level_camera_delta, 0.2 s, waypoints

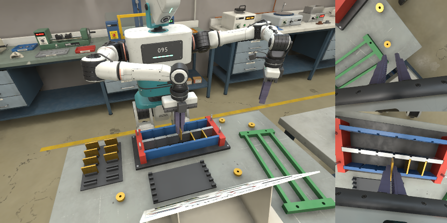R 28 528 591, 0 100 0, 97 0 23, 5. L 424 481 736, 0 100 0, 34 0 94, 23. Base. Camera 1464, -3 59 81, 100 4 0

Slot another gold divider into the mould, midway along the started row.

R505507501500498500495 L500500500500500500500 B500500500
